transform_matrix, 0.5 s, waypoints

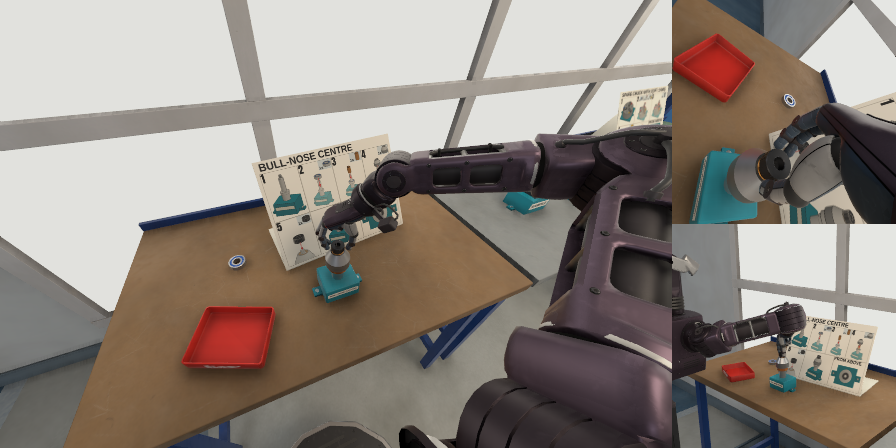R 439 -156 162, 0 -1 -100, 51 86 -1, 33, tips 13 16 105, 20 62 105, 5 62 105, -8 34 52, -18 33 47. Base. Camera 128 -33 526, 69 -26 -67, -36 -93 0
matrix: -0.859 0.513 0.001 0.439 0.513 0.859 -0.010 -0.156 -0.006 -0.008 -1.000 0.162; gripper: 0.033; thumb: 0.013 0.016 0.105; index: 0.020 0.062 0.105; middle: 0.005 0.062 0.105; ring: -0.008 0.034 0.052; little: -0.018 0.033 0.047
base: 0.000 0.000 0.000

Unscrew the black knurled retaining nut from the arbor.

matrix: -0.139 0.990 -0.001 0.439 0.990 0.139 0.003 -0.155 0.003 -0.001 -1.000 0.162; gripper: 0.034; ring: -0.009 0.034 0.055; little: -0.018 0.033 0.049
